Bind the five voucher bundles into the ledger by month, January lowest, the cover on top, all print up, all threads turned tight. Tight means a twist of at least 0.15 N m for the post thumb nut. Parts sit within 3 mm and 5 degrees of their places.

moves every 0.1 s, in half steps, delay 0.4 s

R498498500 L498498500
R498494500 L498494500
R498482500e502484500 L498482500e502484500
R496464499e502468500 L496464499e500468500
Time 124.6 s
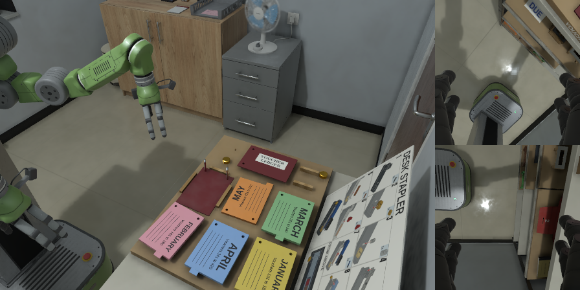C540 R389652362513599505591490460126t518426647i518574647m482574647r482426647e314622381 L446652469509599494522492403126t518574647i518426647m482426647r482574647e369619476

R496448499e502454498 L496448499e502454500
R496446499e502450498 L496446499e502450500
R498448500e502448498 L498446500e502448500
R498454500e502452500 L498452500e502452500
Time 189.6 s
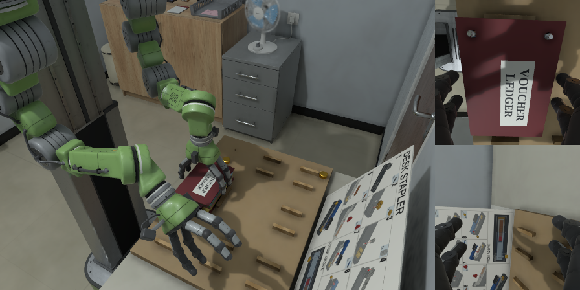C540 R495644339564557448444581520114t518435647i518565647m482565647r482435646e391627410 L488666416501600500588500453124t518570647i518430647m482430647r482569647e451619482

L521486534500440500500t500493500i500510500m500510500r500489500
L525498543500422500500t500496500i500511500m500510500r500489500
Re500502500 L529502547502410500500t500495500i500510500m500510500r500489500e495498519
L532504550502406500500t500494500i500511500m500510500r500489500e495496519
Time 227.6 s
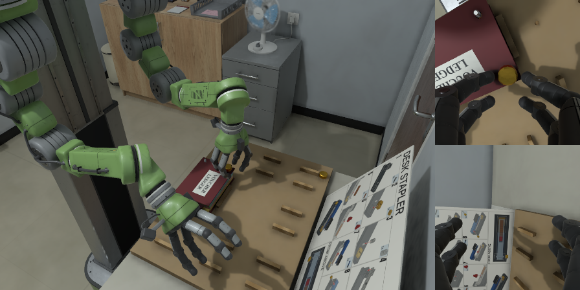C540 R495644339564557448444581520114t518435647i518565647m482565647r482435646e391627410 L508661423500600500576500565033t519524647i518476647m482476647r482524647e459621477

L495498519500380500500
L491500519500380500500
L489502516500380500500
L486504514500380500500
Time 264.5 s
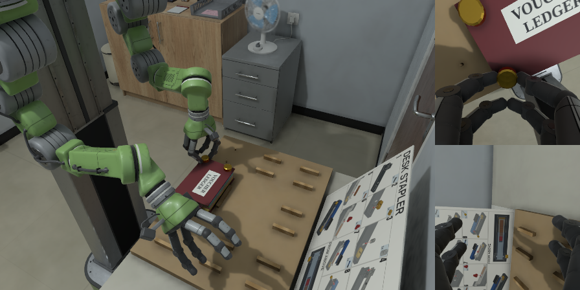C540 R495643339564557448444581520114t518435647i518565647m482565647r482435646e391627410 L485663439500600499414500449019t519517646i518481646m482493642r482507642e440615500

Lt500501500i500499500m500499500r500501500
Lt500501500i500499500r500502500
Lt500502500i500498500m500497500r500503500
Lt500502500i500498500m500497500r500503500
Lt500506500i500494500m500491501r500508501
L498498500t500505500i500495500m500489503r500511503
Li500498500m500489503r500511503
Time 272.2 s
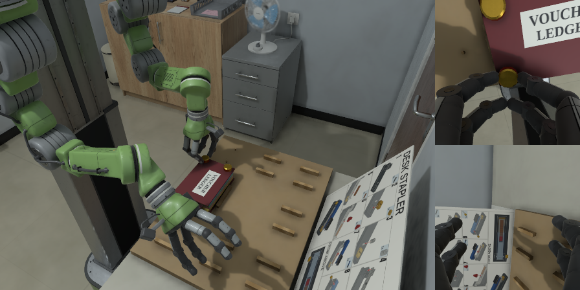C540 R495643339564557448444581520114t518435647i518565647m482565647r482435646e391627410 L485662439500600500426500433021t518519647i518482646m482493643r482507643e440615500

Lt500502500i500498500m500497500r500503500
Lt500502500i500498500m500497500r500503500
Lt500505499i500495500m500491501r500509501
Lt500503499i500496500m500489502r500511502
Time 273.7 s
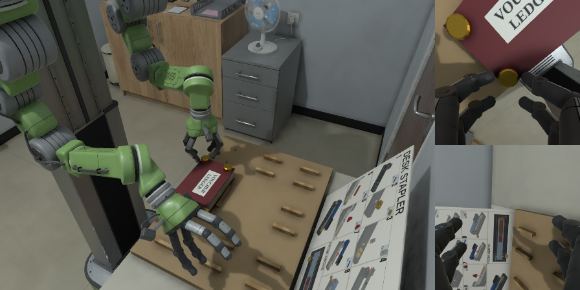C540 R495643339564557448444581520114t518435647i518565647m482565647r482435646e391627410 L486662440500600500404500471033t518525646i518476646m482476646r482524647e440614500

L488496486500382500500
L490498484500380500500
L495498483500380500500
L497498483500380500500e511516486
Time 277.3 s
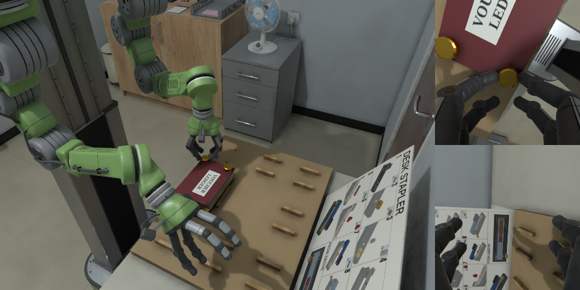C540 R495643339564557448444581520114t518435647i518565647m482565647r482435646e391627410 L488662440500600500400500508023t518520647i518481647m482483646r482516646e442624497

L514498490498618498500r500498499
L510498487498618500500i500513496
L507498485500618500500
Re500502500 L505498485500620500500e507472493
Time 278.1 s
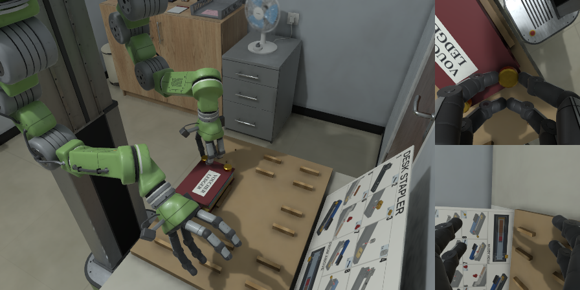C540 R495643339564557448444581520114t518435647i518565647m482565647r482435646e391627410 L492662437500600500465500594021t519519646i518482646m482492643r482506643e444619494

L487498490500618500500e502498498
L485498491500620500500e500502500
L483498495500620500500e500500502
L482498499500618500500i500515494e497502506
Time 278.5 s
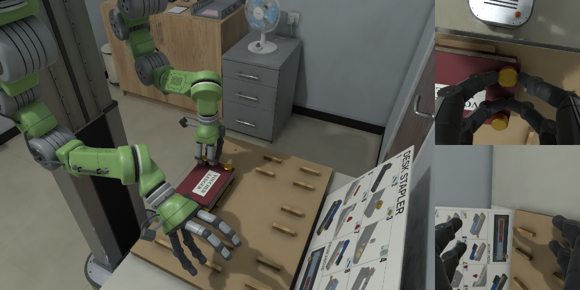C540 R495643339564557448444581520114t518435647i518565647m482565647r482435646e391627410 L492662433500600500546500589021t519519646i518482647m482492643r482506643e445614493

L481498503500618500500e495500507
L483498505500618500500e494500509
L484498510500620500500e492500511
L486498514500618500500e492502513
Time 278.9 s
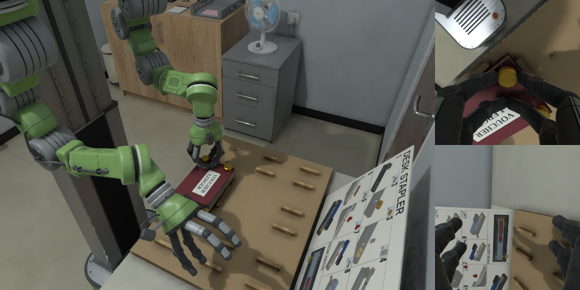C540 R495644339564557448444581520114t518435647i518565647m482565647r482435646e391628410 L489662431501600500597499525021t519518646i518481647m482492643r482506643e445614493

Re498494502 L489498514500620500500e492504513
L491498517500620498500e492502513
L495498517500618498500e492498513
L499498520500618500500e492498511
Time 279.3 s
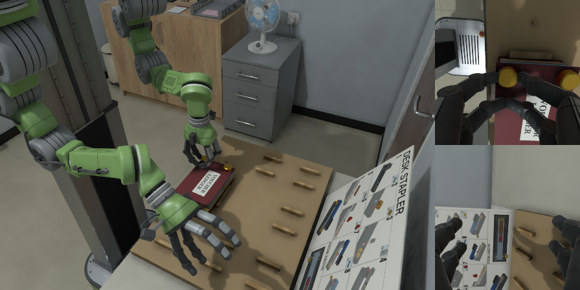C540 R495643339564557448444581520114t518435647i518565647m482565647r482435646e391628410 L485662432500600500584500445021t518518646i518482647m482492643r482506643e444614495

L503498519502620500500e492500509
L507498517500618498500e493500507
L510498516500618498500e493498505
L512498514500620500500e496498501
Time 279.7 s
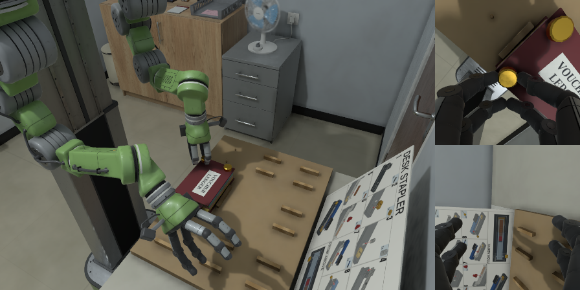C540 R495643339564557448444581520114t518435647i518565647m482565647r482435646e391627410 L483662435500600500516500401021t518518646i518482647m482492643r482506643e442615499

L513498510500612500500t500493498i500511496m500501499e498496498
L509498506500572500500t500498499i500504499m500501500r500499500e500498498
L504496503500530498500t500501500i500499500m500499500r500501500
Lt500501500m500499500r500502500
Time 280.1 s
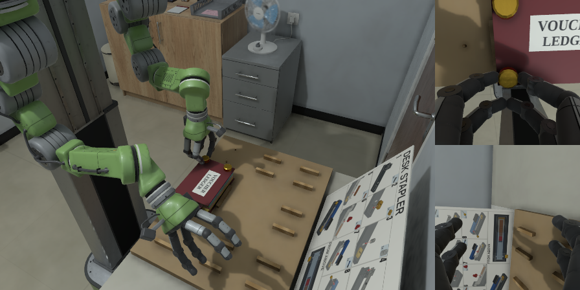C540 R495643339564557448444581520114t518435647i518565647m482565647r482435646e391627410 L484662439500600500437500422021t518519646i518482646m482492643r482506643e440614500

L498498500500500500500t500501500i500498500m500498500r500502500
Lt500502500i500498500m500497500r500503500
Lt500505500i500495500m500492501r500508501
Lt500504500m500489503r500513503
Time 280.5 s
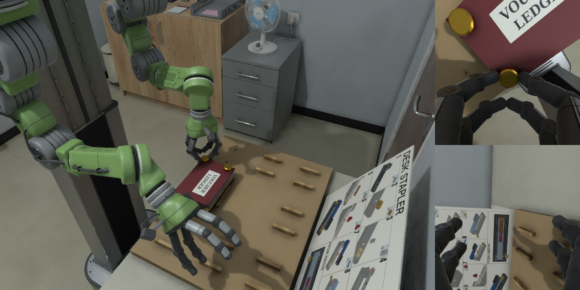C540 R495644339564557448444581520114t518435647i518565647m482565647r482435646e391627410 L486662440500600500406500465023t518520646i518482647m482492643r482506643e440614500

Lt500501500m500489503r500513503
Lm500492502
Lt500499500m500495501r500505501
Lr500503501
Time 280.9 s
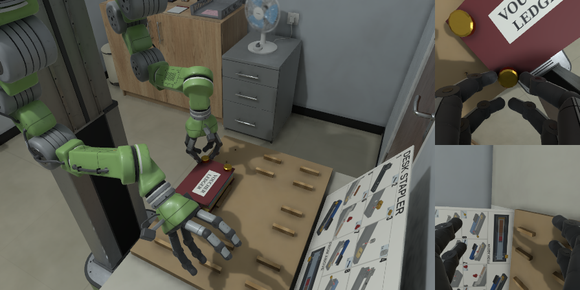C540 R495643339564557448444581520114t518435647i518565647m482565647r482435646e391627410 L486662440500600500406500465029t518523647i518479647m482488643r482510643e440614500

Lm500498501
hold
Lr500501500
L498498502500492500500
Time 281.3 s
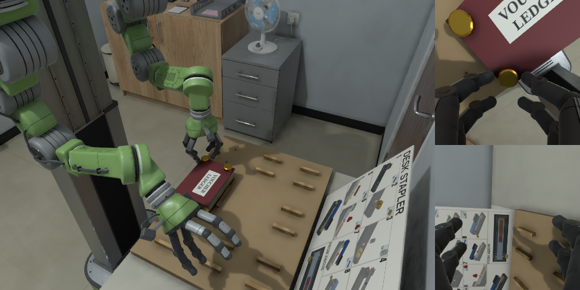C540 R495643339564557448444581520114t518435647i518565647m482565647r482435646e391627410 L486662440500600500406500465033t518524647i518475647m482477646r482523647e440614500

L492496499500454500500
L489496494500410500500
L487496490500386500500
L488496486500382500500
L491498482500382500500
L495498483500380500500
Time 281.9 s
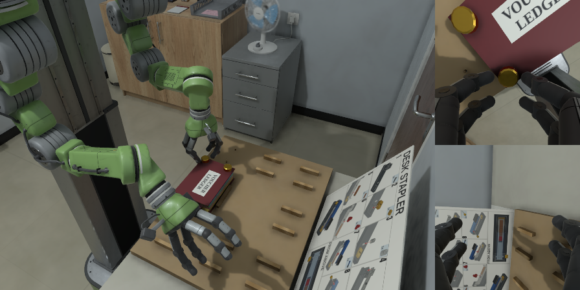C540 R495643339564557448444581520114t518435647i518565647m482565647r482435646e391627410 L486662440500600500411500454033t518524647i518475647m482476647r482524647e440615500

L499498482498380500500e511516486
L503500484498382500500e511504486
L505500485500380500500e509498485
L508500487500380500500e511498486
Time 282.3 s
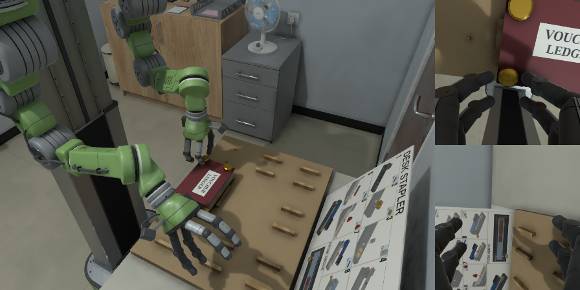C540 R495643339564557448444581520114t518435647i518565647m482565647r482435646e391627410 L483661437500600500472500404033t518524647i518475647m482476647r482524647e442619498

L512500488500382500500e508498487
L515500492498382500500e508500487
L517498495498380500500e508500489
L516500501500380500500e506502491
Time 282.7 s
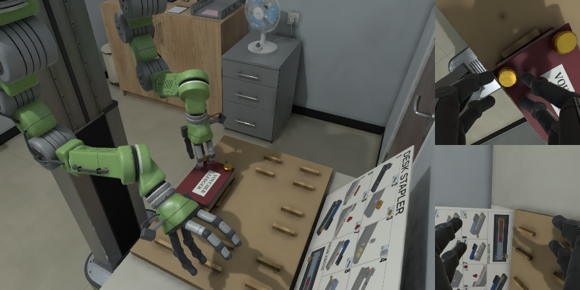C540 R495643339564557448444581520114t518435647i518565647m482565647r482435646e391627410 L484661433500600500554500416033t518524647i518475647m482476647r482524647e444621495

L516498503500380500500e505500493
L515498507500380500500e503502496
L514500511498382500500e500500500
L512500514500382500500e498500502
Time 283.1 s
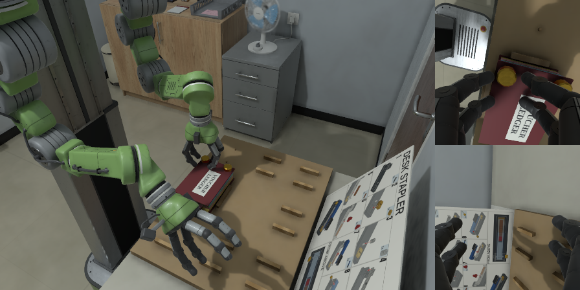C540 R495644339564557448444581520114t518435647i518565647m482565647r482435646e391627410 L487661431500600500599500483033t518524647i518475647m482476647r482524647e446621493

L510498516500382500500e497500506
L507498517500380500500e495500507
L503500519500380500500e492500511
L499500520500382500500e490500513
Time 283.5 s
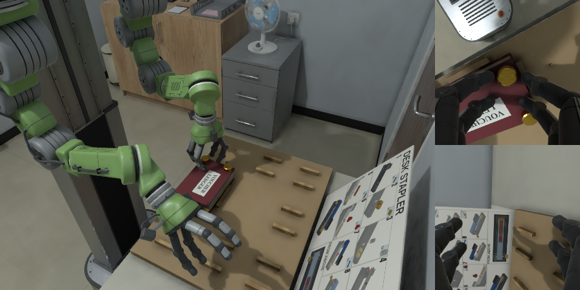C540 R495644339564557448444581520114t518435647i518565647m482565647r482435646e391627410 L490661432500600500578500562033t518524647i518475647m482476647r482524647e446621492

L495500519500382500500e488502514
L491500517500382500500e488504514
L488500514500380500500e489502514
Re500498500 L484502513500380500500e490510513
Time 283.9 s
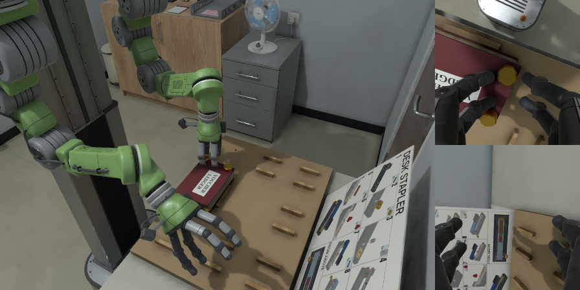C540 R495643339564557448444581520114t518435647i518565647m482565647r482435646e391627410 L492661435500600500506500600033t518524647i518475647m482476647r482524647e446621493

L482502509500382500500
L483504507500388500500t500497500i500503500m500503500r500497500
L489502504500428500500t500495500i500506500m500506500r500495500
L496502501500470500500t500495500r500495500
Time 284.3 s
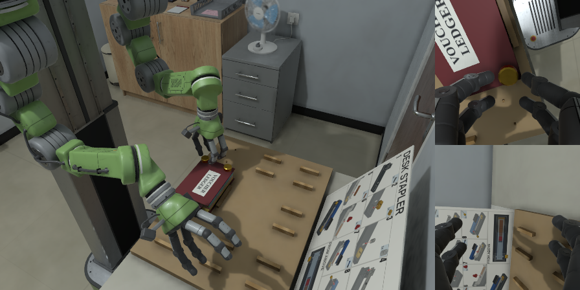C540 R495644339564557448444581520114t518435647i518565647m482565647r482435646e391627410 L491662439500600500429500571033t518524647i518475647m482476647r482524647e443621495

Lt500495500i500506500m500506500r500495500
Lt500499499i500502499m500502499r500498499
Lt500495498i500507497m500506497r500494497
Lt500492497i500511496m500510496r500490496
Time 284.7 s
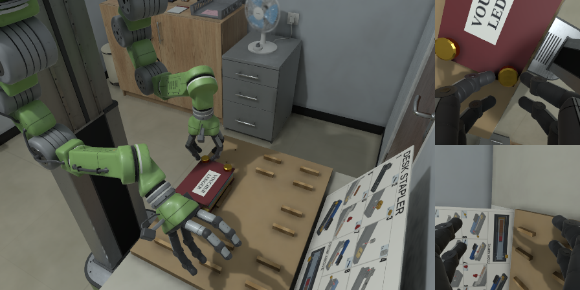C540 R495643339564557448444581520114t518435647i518565647m482565647r482435646e391627410 L488662440500600500400500507029t518522647i518477647m482478647r482522647e442625497

Lt500491497i500513495m500511496r500489496
L500498500500508500500t500490497
L506498499500546500500r500495499
L512500498500590500500r500498500
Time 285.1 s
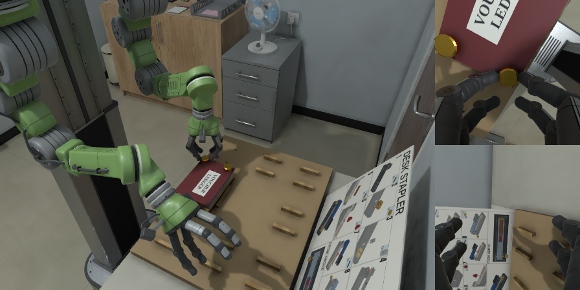C540 R495643339564557448444581520114t518435647i518565647m482565647r482435646e391627410 L488662440500600500400500504023t518520646i518481646m482483646r482517646e442626497

L515498494500614500500i500513496
Re500502500 L514498490500618500500e505474495
Re500504500 L510498487498620500500e505472495
Re500504500 L509500485498620500500e505476495
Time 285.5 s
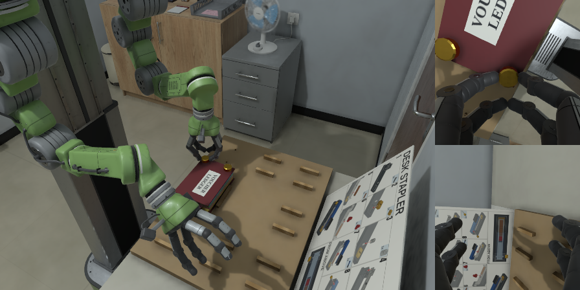C540 R495643339564557448444581520114t518435647i518565647m482565647r482435646e391627410 L488662440500600500401500516021t518519646i518482646m482493642r482508642e442625496

L505500485500620498500
L501498484500620498500
L497498483500618500500
L492498485500618500500
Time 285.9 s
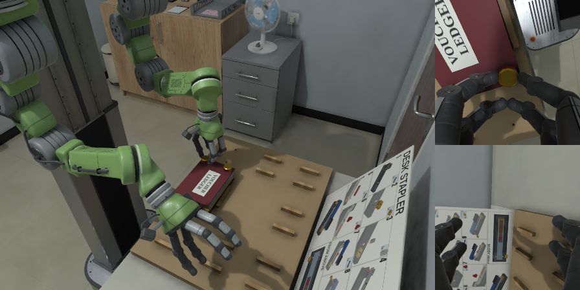C540 R495643339564557448444581520114t518435647i518565647m482565647r482435646e391627410 L491662438500600500445500583021t519519646i518482646m482493642r482507643e444620495

L490498486500620500500
L486498488500620500500e500492500
L483498491500620500500e500500502
L483498495500620500500e497506504
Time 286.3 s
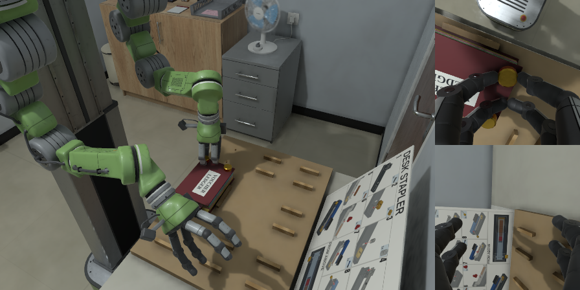C540 R495644339564557448444581520114t518435647i518565647m482565647r482435646e391627410 L492662434500600500525500597021t519518646i518482647m482493642r482507643e445616493

Re498496500 L482498499500620500500e495504507
Re498496500 L481500503500620500500e494498509
L481500507500620500500e492500513
L482498511500620500500e492504513
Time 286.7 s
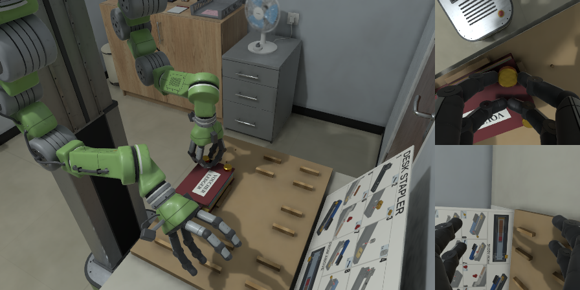C540 R495644339564557448444581520114t518435647i518565647m482565647r482435646e391628410 L490662432500600500589500546021t518518646i518481647m482493642r482507643e445614493

L486498514500618500500e491502515
L489498516500618500500e489498514
L491500519500620498500e489498514
L495500519500620498500e489502514
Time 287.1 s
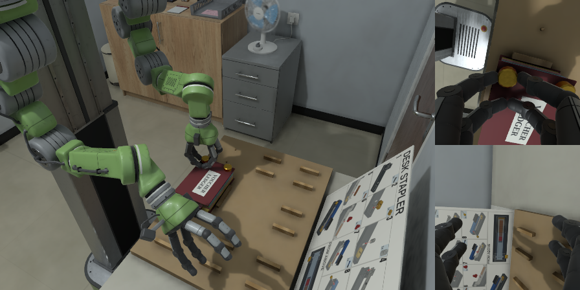C540 R495644339564557448444581520114t518435647i518565647m482565647r482435646e391627410 L486662431500600500593500464021t518518646i518481647m482493642r482507643e444615495

Re498496502 L499498520500620500500e490500513
L503498521500620500500e492500509
L507498519500620500500e493500507
L510500516500620498500e495502503
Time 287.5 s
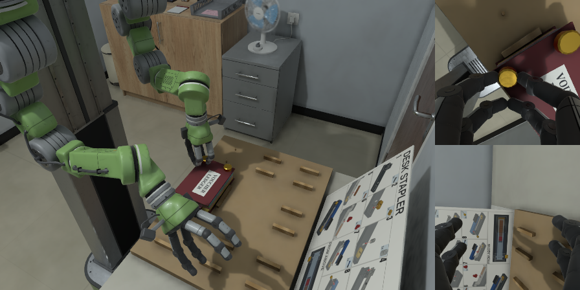C540 R495644339564557448444581520114t518435647i518565647m482565647r482435646e391628410 L483662434500600500535500406021t518518646i518482647m482493642r482507643e442615498

L514498514500620498500e496496501
L514498512500612498500t500493498i500510497
L509498506502572500500t500497499i500503499m500501500r500499500
L504498503502530500500t500500499i500499500m500499500r500501500
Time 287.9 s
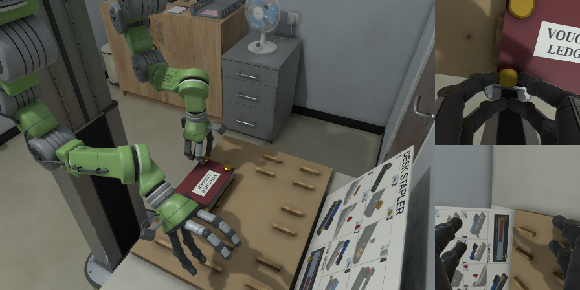C540 R495643339564557448444581520114t518435647i518565647m482565647r482435646e391627410 L483662438500600499454499411021t518519647i518482647m482493642r482507643e440615500

Lt500501500i500499500m500498500r500502500
Lt500502500i500498500m500498500r500503500
Lt500502500i500497500m500497500r500503500
Lt500505499i500495499m500492501r500508501
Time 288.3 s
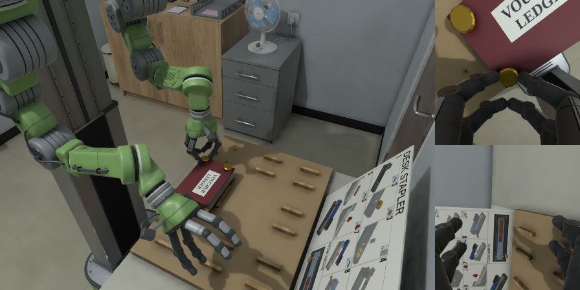C540 R495643339564557448444581520114t518435647i518565647m482565647r482435646e391627410 L486662440500600500407500464022t518519647i518482647m482493642r482507643e440613500

Lt500504500i500496500m500489503r500511503
Lt500501500i500497500m500488503r500511503
Lr500508502
Lm500494501r500505501
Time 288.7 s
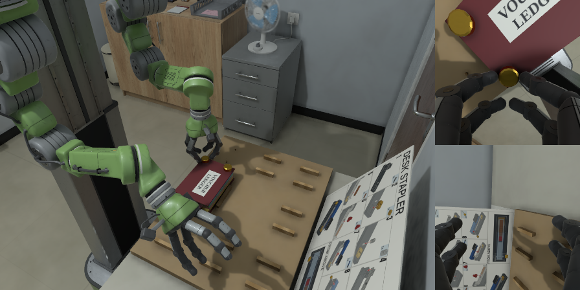C540 R495643339564557448444581520114t518435647i518565647m482565647r482435646e391627410 L486662440500600500406500467028t518522647i518479647m482490643r482510643e440613500

Lm500497501r500503501
Lm500498501
hold
Lr500501500
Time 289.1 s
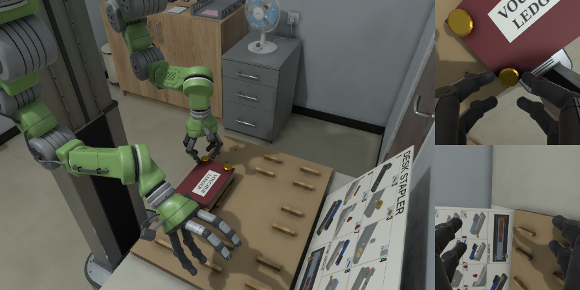C540 R495643339564557448444581520114t518435647i518565647m482565647r482435646e391627410 L486662440500600500406500467033t518524647i518476647m482478646r482522646e440613500

L498500500498492500500
L492498497498454500500
L487496494500412500500
L486494489500386500500
L488496486500380500500
L490498484500380500500
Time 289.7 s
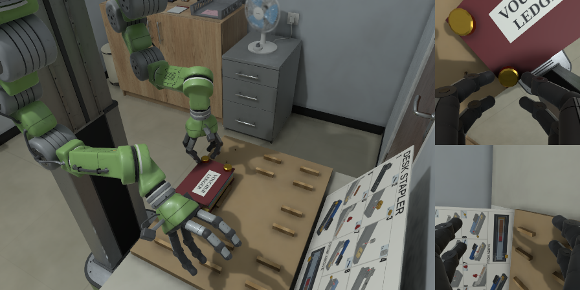C540 R495643339564557448444581520114t518435647i518565647m482565647r482435646e391627410 L486662440500600500407500462033t518524647i518476647m482476646r482524646e440613500

L495500483500382500500
L499500484500382500500
L503500484498382500500e511514484
L505498485498380500500e511504486
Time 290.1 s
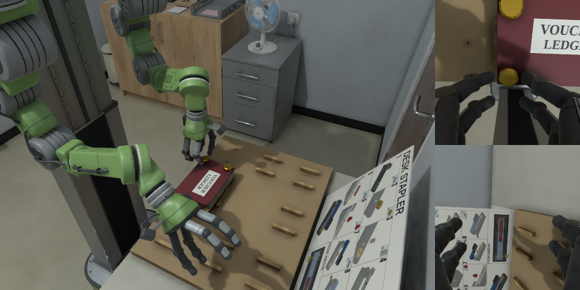C540 R495643339564557448444581520114t518435647i518565647m482565647r482435646e391627410 L484661437501600500461500408033t518524647i518476647m482476647r482525646e441617499

L509500485500380500500e511498486
Re500500500 L512500488500380500500e511496486
Re500504500 L514500490498382500500e508494487
L515498496498382500500e506500489
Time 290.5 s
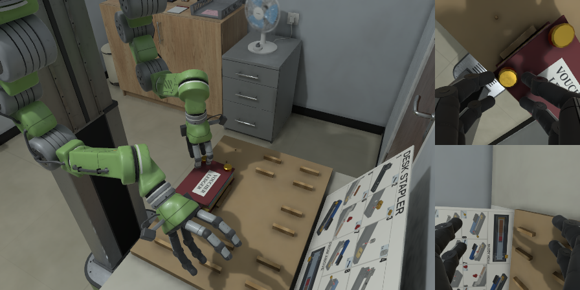C540 R495644339564557448444581520114t518435647i518565647m482565647r482435646e391627410 L484662434501600500542499409033t518524647i518476647m482476647r482525646e443622496

Re500498500 L516498501498380500500e508506489
L518500503500380500500e506504491
L517500505500382500500e505500495
L513500510500382500500e500500498
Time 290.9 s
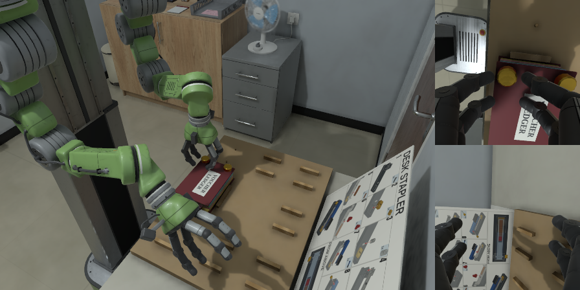C540 R495644339564557448444581520114t518435647i518565647m482565647r482435646e391627410 L486662431501600500596499471033t518524647i518476647m482476647r482525646e445621493

L512498512498380500500e498502502
L510498516498380500500e497500506
L507500517500380500500e495500507
L501500518500382500500e492500509
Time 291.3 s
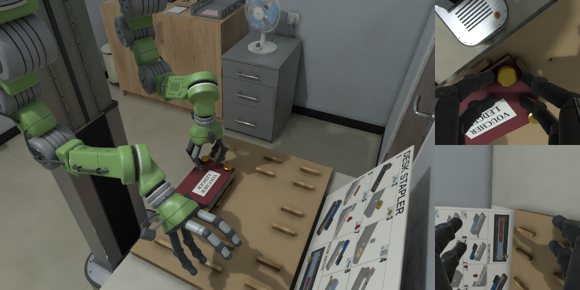C540 R495643339564557448444581520114t518435647i518565647m482565647r482435646e391627410 L490662432500600500585500552033t518524647i518476647m482476647r482525646e446621491

L499500520500382500500e490502511
L495500519500382500500e490500513
L491500517500380500500e490500513
L488500514498380500500e489502514
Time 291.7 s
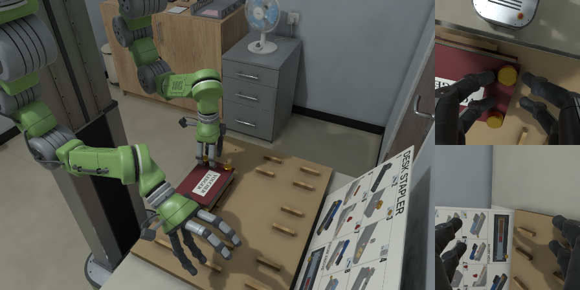C540 R495643339564557448444581520114t518435647i518565647m482565647r482435646e391627410 L492662435500600500518500598033t518524647i518476647m482476647r482525646e446621492

L486502514498380500500
L484504512500382500500
L483504507500390500500t500497500i500503500m500503500r500498500
L489502502500428500500t500495500i500505500m500505500r500495500
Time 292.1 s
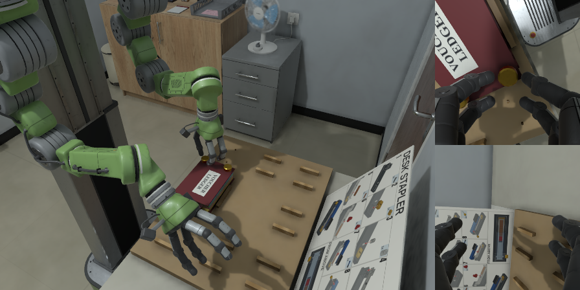C540 R495643339564557448444581520114t518435647i518565647m482565647r482435646e391627410 L491662438500600500439500579033t518524647i518476647m482476647r482525646e444622494

L496500501500470500500t500495500i500505500
Lt500495500i500505500m500505500r500495500
Lt500500499i500505500m500504500r500495500
Lt500497499i500504499m500503499r500497499
